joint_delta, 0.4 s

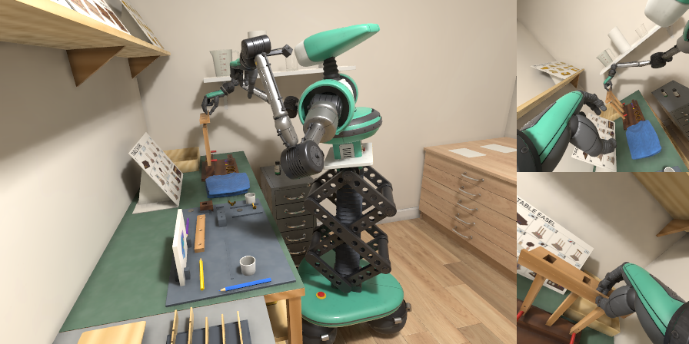R joints 77 28 -34 70 56 -66 -3, 722 -173 1087, 28 17 -94, 86 40 33, 2, tips 15 39 123, 22 56 125, 8 57 125, -9 40 59, -20 38 54. L joints 15 66 57 122 126 -92 -10, 301 303 1240, 30 -40 -87, -51 70 -50, 57, tips 15 -11 124, 23 -83 126, 6 -82 126, -10 -40 66, -21 -39 59. Torso joints 233. Base. Camera -81 1274 1315, 33 -88 -34, -94 -32 -8

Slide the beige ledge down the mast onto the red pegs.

R486503501506499509500498t504527487i498485493m499490495r500500500l500501500 L500499500500500499500500t500499500r500500500l500500500
